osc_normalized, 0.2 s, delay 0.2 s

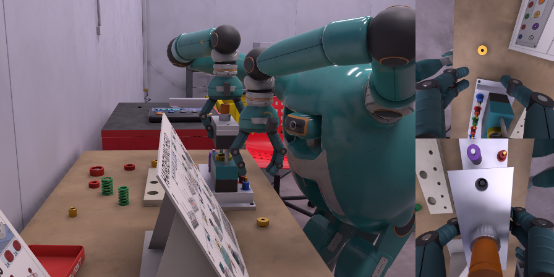R 381 -14 179, -1 0 -100, -94 34 1, 49, tips 0 -34 145, 12 33 147, -12 33 147. L 380 151 128, -1 0 -100, 98 -21 -1, 50, tips 0 34 146, 12 -33 147, -12 -33 147. Base. Camera 876 960 414, -41 -89 -22, -91 41 1

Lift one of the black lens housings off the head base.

[0.000, -0.077, 0.145, 0.000, 0.000, 0.000, 0.46, 0.000, 0.000, 0.000, 0.000, 0.000, 0.000, 0.000, 0.000, 0.000, 0.003, -0.184, 0.207, 0.000, 0.000, -0.026, -0.04, 0.000, 0.000, 0.000, 0.000, 0.000, 0.000, 0.000, 0.000, 0.000, 0.000, 0.000, 0.000]
